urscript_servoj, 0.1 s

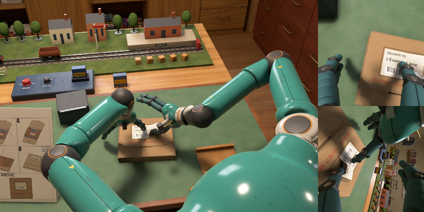R joints 96 71 -88 133 10 -66 98, 561 -130 113, 86 22 -46, 45 11 89, 126, tips 0 -72 146, 12 72 146, -12 72 147. L joints 104 31 -75 78 -110 70 -44, 611 -47 49, 34 -17 -93, -44 -90 0, 126, tips 0 75 146, 12 -74 147, -12 -74 147. Torso joints 413. Base. Camera -163 404 920, 60 -48 -65, -62 -78 0
servoj([1.6773, 1.2321, -1.5440, 2.3184, 0.1692, -1.1536, 1.7177]) # right
rq_move(0) # right
set_thumb([0.000, -0.072, 0.146]) # right
set_index([0.012, 0.072, 0.146]) # right
set_middle([-0.012, 0.072, 0.147]) # right
servoj([1.8182, 0.5464, -1.3081, 1.3618, -1.9179, 1.2285, -0.7742]) # left
rq_move(0) # left
set_thumb([0.000, 0.075, 0.146]) # left
set_index([0.012, -0.074, 0.147]) # left
set_middle([-0.012, -0.074, 0.147]) # left
set_torso([0.413])
set_base([0.000, 0.000, 0.0000])

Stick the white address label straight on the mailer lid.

servoj([1.6764, 1.2313, -1.5441, 2.3179, 0.1673, -1.1536, 1.7183]) # right
set_index([0.012, 0.072, 0.147]) # right
servoj([1.8077, 0.5336, -1.3164, 1.3450, -1.9311, 1.2135, -0.7760]) # left
set_thumb([0.000, 0.075, 0.145]) # left
set_index([0.012, -0.073, 0.146]) # left
set_middle([-0.012, -0.073, 0.147]) # left
set_base([0.000, 0.000, 0.0002])
